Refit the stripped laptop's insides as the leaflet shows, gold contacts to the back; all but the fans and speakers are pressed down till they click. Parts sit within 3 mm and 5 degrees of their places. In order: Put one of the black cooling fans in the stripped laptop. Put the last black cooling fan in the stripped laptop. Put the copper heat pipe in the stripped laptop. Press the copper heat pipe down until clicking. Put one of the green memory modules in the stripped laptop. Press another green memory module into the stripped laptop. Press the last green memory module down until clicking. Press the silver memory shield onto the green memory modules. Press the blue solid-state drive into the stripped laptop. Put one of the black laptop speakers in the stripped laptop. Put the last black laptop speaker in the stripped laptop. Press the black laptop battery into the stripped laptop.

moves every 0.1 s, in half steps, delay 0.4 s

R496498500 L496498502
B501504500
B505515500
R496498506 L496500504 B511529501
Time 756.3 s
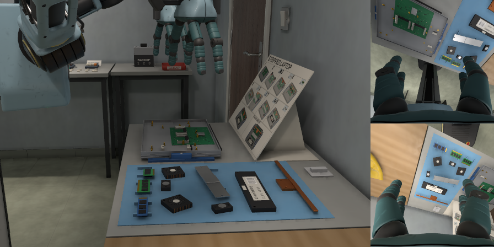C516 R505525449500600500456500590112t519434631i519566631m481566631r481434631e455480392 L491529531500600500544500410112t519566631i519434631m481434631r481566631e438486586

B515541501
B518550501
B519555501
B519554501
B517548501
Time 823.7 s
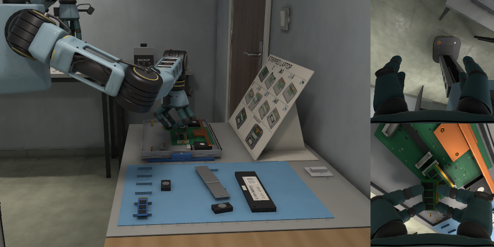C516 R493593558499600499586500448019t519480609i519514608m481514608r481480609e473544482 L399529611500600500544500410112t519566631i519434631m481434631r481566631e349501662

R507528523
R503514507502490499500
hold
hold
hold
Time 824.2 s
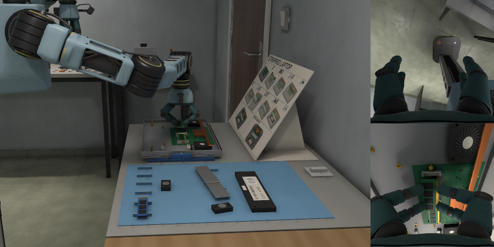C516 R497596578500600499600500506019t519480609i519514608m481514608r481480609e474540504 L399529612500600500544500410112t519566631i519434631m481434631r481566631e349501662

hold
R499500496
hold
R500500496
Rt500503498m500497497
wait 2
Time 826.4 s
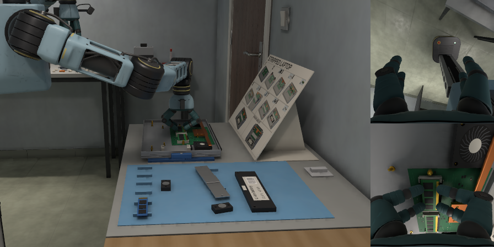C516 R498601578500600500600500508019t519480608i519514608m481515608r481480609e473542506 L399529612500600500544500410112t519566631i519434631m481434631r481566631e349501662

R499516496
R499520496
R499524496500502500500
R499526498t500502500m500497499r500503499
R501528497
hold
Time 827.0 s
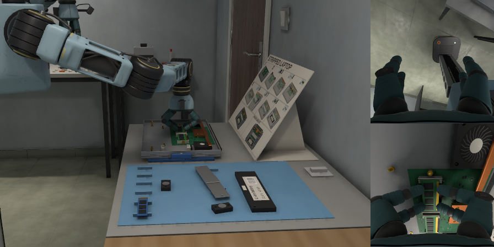C516 R498601578500600500600500508019t519480608i519515608m481515607r481480608e473542506 L398529611500600500544500410112t519566631i519434631m481434631r481566631e349501662

R500522496
R500512496
R500500496
R499498496
R499498496
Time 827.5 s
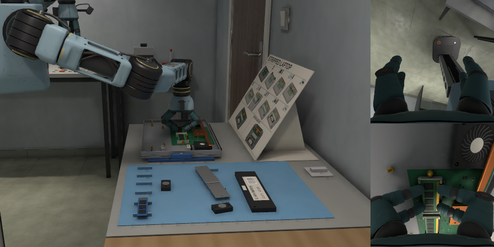C516 R498602578500600501600500507019t519480607i519515607m481515607r481480607e472542506 L398529611500600500544500410112t519566631i519434631m481434631r481566631e349501662

R499498496
hold
hold
Ri500497499r500502499
Rt500501500i500499500m500499500r500501500
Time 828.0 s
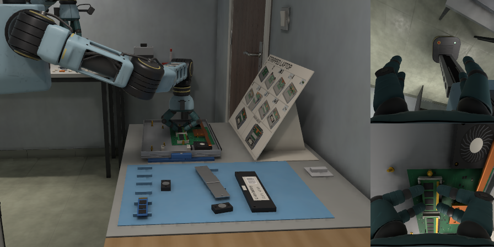C516 R498602578500600500600500507019t519480608i519515608m481515608r481480608e473542505 L399529612500600500544500410112t519566631i519434631m481434631r481566631e349501662

Rt500499500i500501500m500501500r500499500
Rt500497500i500503500m500503500r500497500
Rt500495501i500505500m500505500r500496501
Rt500497500i500508500m500508500r500497500
Rm500507501r500498501
Rt500500501i500505501
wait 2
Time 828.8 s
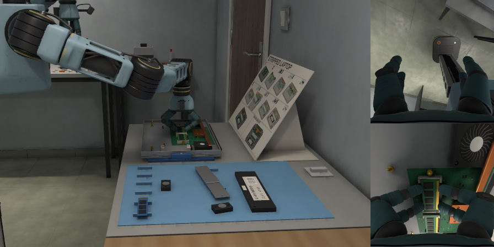C516 R498601578500600500600500507026t519476609i519518608m481519608r481477609e473542505 L399529611500600500544500410112t519566631i519434631m481434631r481566631e349501662

R499496498r500499500
R500484489t500499500
R500474478
R500476452e508502451
R501486428e507508431
R502494413
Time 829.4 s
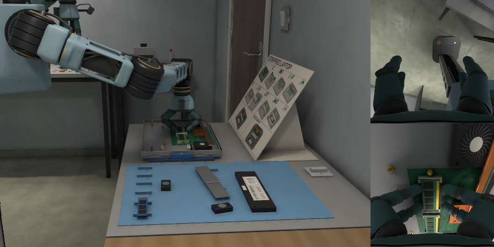C516 R498601578500600500600500507032t519476610i519524609m481524609r481476609e473542505 L399529611500600500544500410112t519566631i519434631m481434631r481566631e349501662

R503498410
R500504425
R499506444
R501506470
R501502487
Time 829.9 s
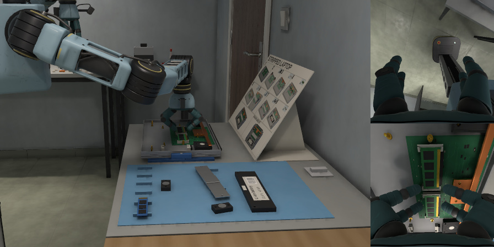C516 R498597565500600500600499507033t519475610i519524609m481524609r481475609e474542494 L399529611500600500544500410112t519566631i519434631m481434631r481566631e349501662

hold
hold
hold
R497502499t500504500i500495500m500495500r500505500
R497504499
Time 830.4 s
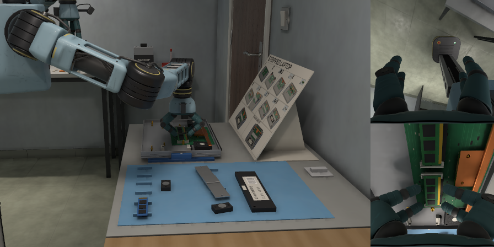C516 R499598556500600500600500507033t519475610i519524609m481524609r481475609e474542483 L399529611500600500544500410112t519566631i519434631m481434631r481566631e349501662

R499506498t500505500i500495500m500495500r500505500
R499506498t500506500i500495500m500495500r500505500
R499506498t500503498i500496498m500496498r500504498
R497508499t500508494i500487492m500488492r500513492
R497512499t500503498i500496498m500496498r500504498
R499518498t500506497i500492495m500492495r500508495
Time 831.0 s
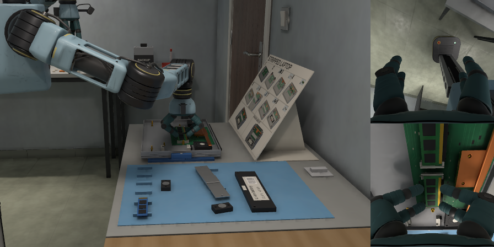C516 R499599556500600500600500507023t519480610i519519609m481519609r481480609e474542483 L399529611500600500544500410112t519566631i519434631m481434631r481566631e349501662

R499520498t500498503i500505504m500505504r500495504
R499520498
R501524497t500496504i500506504m500507505r500494505
R501526497t500495505i500506504r500493506
R501528497t500494505i500507505m500506505r500492507
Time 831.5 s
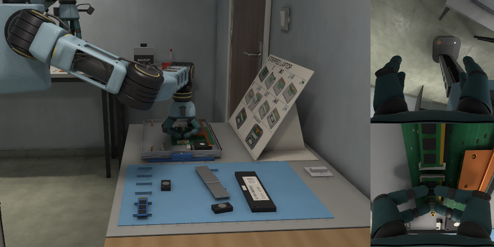C516 R498601556500600500600500507007t519487606i519510605m481510604r481490604e474543483 L398529611500600500544500410112t519566631i519434631m481434631r481566631e349501662

R501524497t500494506r500491507
R501508497t500493506i500507505m500507505
R501490497t500492507i500508506m500508506r500490508
R499478498i500508505m500507506r500489508
R497472497t500494505m500505504
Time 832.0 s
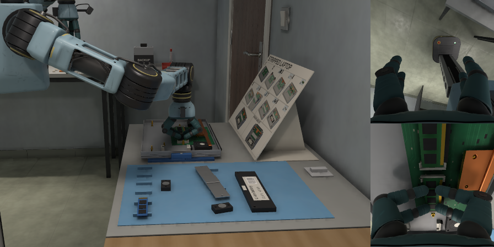C516 R498602556501600501600499507009t519487606i519512606m481513606r481489605e474543483 L398529611500600500544500410112t519566631i519434631m481434631r481566631e349501662

R495476498t500497502i500499499m500499499r500501499
Rt500503498i500496498m500497498r500505497
Rt500504496m500496497
Rt500504497r500503498
Rt500502498
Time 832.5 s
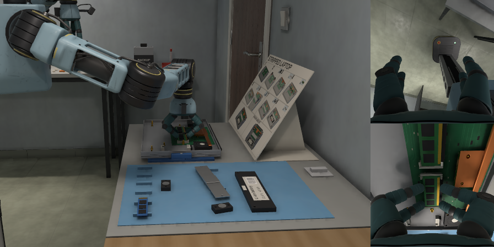C516 R499598556500600500600500507025t519479613i519521612m481520612r481478613e474542483 L399529612500600500544500410112t519566631i519434631m481434631r481566631e349501662

R499494496t500495499i500505499m500506499r500495499
R500468489t500493500i500507500m500507500r500493500
R505446474500498500500t500494500i500506500
R516446433500496500500
R527464390500492500500
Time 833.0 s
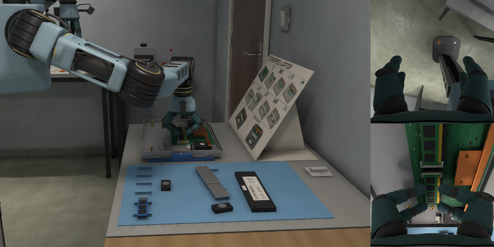C516 R499597556500600500600500507017t519483609i519517610m481516609r481483609e474542483 L399529611500600500544500410112t519566631i519434631m481434631r481566631e349501662

R535482361500490500500m500501500
R535494350500490500500
R536500350498490501500
R536500350498492501500
R535500352499492503500
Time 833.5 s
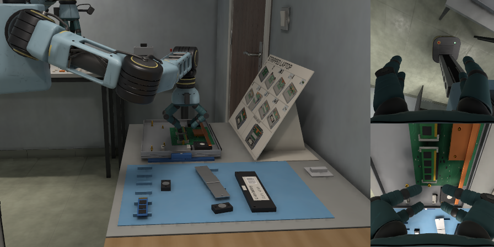C516 R502588542501600500599499510031t519476609i519523610m481523609r481477610e474537473 L399529612500600500544500410112t519566631i519434631m481434631r481566631e349501662

R535500352500492500500
R535502352500490500500
R534506359497490499500
R525522391
R515536429498496501500
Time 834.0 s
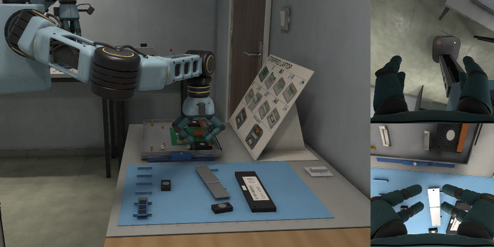C516 R511588509500600501598500518031t519476609i519523610m481524609r481477610e465530449 L399529611500600500544500410112t519566631i519434631m481434631r481566631e349501662

R507532465
hold
hold
R498498501499500498500
hold
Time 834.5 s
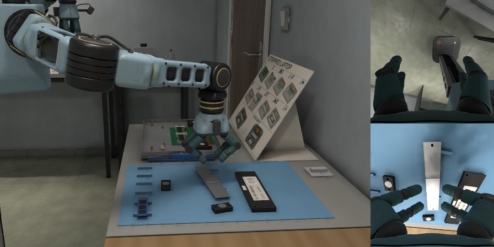C516 R517593483500600501597500523031t519476609i519523610m481524609r481477610e457524439 L399529611500600500544500410112t519566631i519434631m481434631r481566631e349501662

R498498501
hold
hold
hold
hold
hold
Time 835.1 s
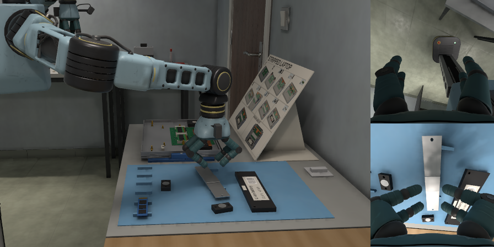C516 R517594483500600500597500523031t519476609i519523610m481524609r481477610e456524438 L399529611500600500544500410112t519566631i519434631m481434631r481566631e349501662

R497498503
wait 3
R497522503
R496546506
R497560503
R497556503
R498536501
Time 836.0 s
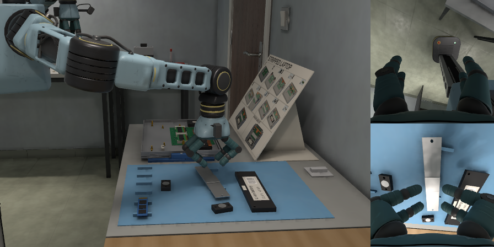C516 R517594483500600500597500523031t519476609i519523610m481524609r481477610e456524438 L399529611500600500544500410112t519566631i519434631m481434631r481566631e349501662

hold
hold
hold
hold
Rt500505500r500505500
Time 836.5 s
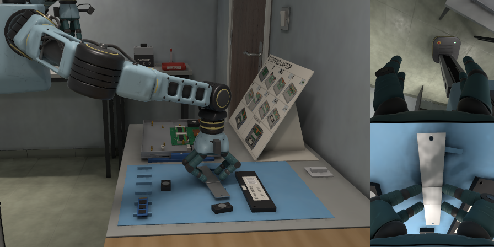C516 R517605484500600500597500523031t519476609i519523610m481524609r481477610e458528440 L399529611500600500544500410112t519566631i519434631m481434631r481566631e349501662

hold
Rt500501500i500499500r500501500
Rt500500498i500496498m500496498r500502498
Rt500501498i500494497m500494497r500503497
R498494501
R497486499t500502499m500496499r500504498
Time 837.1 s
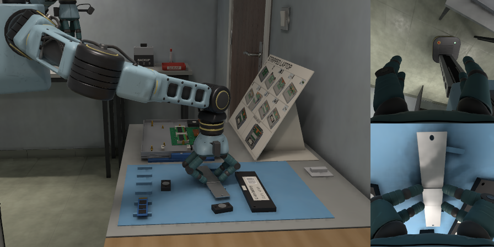C516 R517605484500600500597500523028t519479610i519524609m481524609r481479610e458528440 L399529611500600500544500410112t519566631i519434631m481434631r481566631e349501662

R497478499
R497474499
R498472501t500501500i500498500m500498500r500502499
R500474500
R500482500
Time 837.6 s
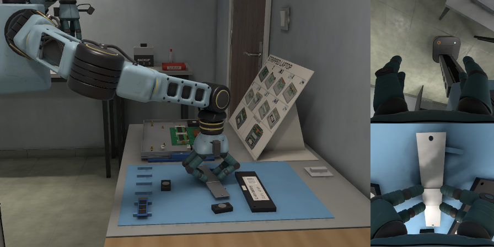C516 R517604484500600500597500523024t519480608i519520608m481520608r481480608e458528440 L399529611500600500544500410112t519566631i519434631m481434631r481566631e349501662

R498490501m500498499
hold
hold
hold
R495478515
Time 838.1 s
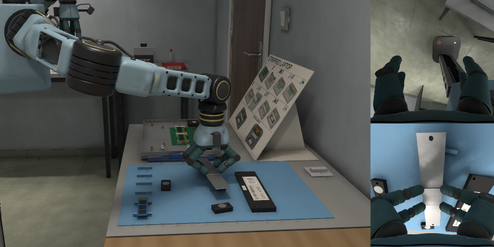C516 R517599484500600500597500523024t519480608i519520609m481520608r481480608e457526439 L399529611500600500544500410112t519566631i519434631m481434631r481566631e349501662

R489460537500502500500
R480460575500504500500
R472476608500506500500r500502500
R469488631500508500500
R466496641500508500500
R466498641500508500500i500497498m500497498r500503499
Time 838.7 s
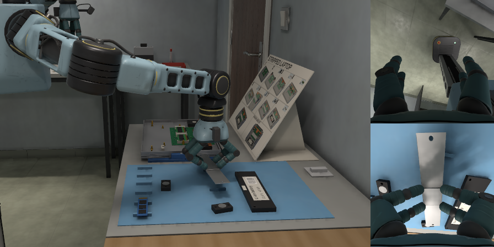C516 R516596486500600500597500523024t519480608i519520609m481520608r481480608e457526440 L399529611500600500544500410112t519566631i519434631m481434631r481566631e349501662

R465498639502508499500t500502499
R465498639502508499500r500503498
R464498640502508499500
R464498642502508499500
R465498639500508500500
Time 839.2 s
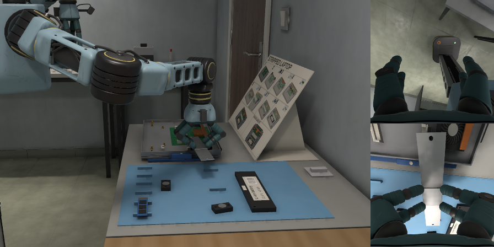C516 R510593515500600500598500518024t519480608i519520608m481520608r481480609e466533452 L399529611500600500544500410112t519566631i519434631m481434631r481566631e349501662

R466500636500508500500
R467504627502506499500
R475514598502504499500
R482522563502504499500
R490520530
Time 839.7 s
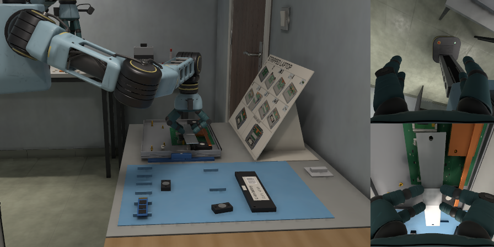C516 R502593547500600500599500511024t519480608i519520608m481520608r481480609e474540476 L399529611500600500544500410112t519566631i519434631m481434631r481566631e349501662

hold
Rt500501500i500498499
Rm500498499r500502499
hold
hold
